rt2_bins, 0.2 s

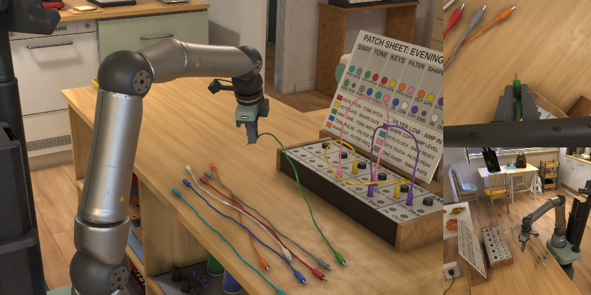R 522 210 116, 25 22 -94, 66 67 33, 10. Base. Camera -234 -982 677, 45 80 -39, 87 -49 0

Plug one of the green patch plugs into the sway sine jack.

0 137 124 132 95 101 162 254 128 128 128
